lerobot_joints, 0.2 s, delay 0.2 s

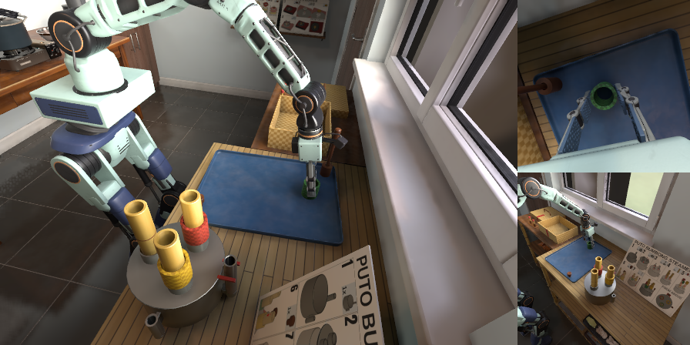R joints -4 64 -15 68 23 38 -18, 708 -44 49, 21 0 -98, 0 -100 0, 50. Torso joints 404. Base. Camera 634 -643 586, -12 75 -66, 98 20 6
{"j1.pos": -4.3, "j2.pos": 64.3, "j3.pos": -15.0, "j4.pos": 68.4, "j5.pos": 22.6, "j6.pos": 37.8, "j7.pos": -17.8, "grip.pos": 36, "t1.pos": 403.9, "forward.pos": 0.0, "left.pos": 0.0, "turn_left.pos": 0.0}

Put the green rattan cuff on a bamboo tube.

{"j1.pos": -4.6, "j2.pos": 62.3, "j3.pos": -15.4, "j4.pos": 69.2, "j5.pos": 22.2, "j6.pos": 39.1, "j7.pos": -17.5, "grip.pos": 29, "t1.pos": 404.0, "forward.pos": 0.0, "left.pos": 0.0, "turn_left.pos": 0.0}
